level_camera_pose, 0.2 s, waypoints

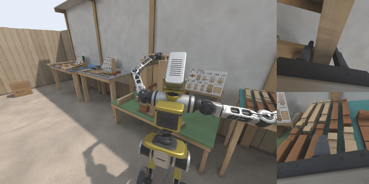R 1085 425 766, 39 38 84, 92 -7 -39, 0. L 282 141 1460, 63 0 78, 0 -100 0, 52. Base. Camera 870, -1 38 92, 100 1 0
R771606442539538584592493461000 L570535615563500578500400500052 B500500500

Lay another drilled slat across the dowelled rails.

L567535611563500578500400500052
